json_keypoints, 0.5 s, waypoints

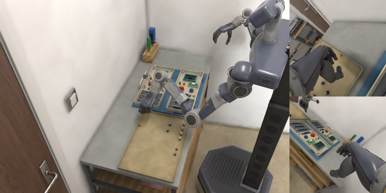R 353 -386 231, 11 22 -97, 84 50 21, 66, tips 14 6 125, 21 87 126, 4 87 125, -12 88 122, -28 89 109. L 550 303 75, 0 -1 -100, -25 -97 1, 11, tips 18 -28 106, 17 -66 108, 6 -43 74, -10 -40 66, -22 -39 60. Base. Camera -84 1281 1228, 41 -63 -66, -86 -51 -5
{"right": {"points": [340.4, -413.1, 347.1, 317.2, -407.7, 221.9, 389.3, -364.6, 239.9], "thumb": [14.4, 6.4, 124.7], "index": [21.0, 87.3, 125.6], "middle": [4.0, 87.3, 125.1], "ring": [-12.4, 87.9, 121.7], "little": [-27.9, 89.4, 109.2]}, "left": {"points": [550.2, 303.8, 195.4, 546.5, 287.5, 75.6, 554.3, 317.8, 75.3], "thumb": [17.5, -28.3, 106.3], "index": [17.4, -65.7, 107.8], "middle": [6.4, -43.4, 73.9], "ring": [-10.2, -40.2, 65.6], "little": [-21.6, -38.9, 59.6]}, "base": [0.0, 0.0, 0.000]}

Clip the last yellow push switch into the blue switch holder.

{"right": {"points": [340.4, -413.0, 347.1, 317.1, -407.8, 221.8, 389.4, -364.5, 239.9], "thumb": [14.5, 6.1, 124.7], "index": [21.0, 87.2, 125.7], "middle": [4.1, 87.1, 125.3], "ring": [-12.5, 88.6, 121.7], "little": [-27.2, 90.3, 108.7]}, "left": {"points": [560.0, 357.8, 171.4, 561.8, 341.8, 51.5, 558.4, 372.5, 51.3], "thumb": [17.5, -28.2, 106.4], "index": [17.0, -65.1, 107.7], "middle": [6.3, -43.5, 74.1], "ring": [-10.3, -40.3, 65.3], "little": [-21.4, -38.9, 59.7]}}
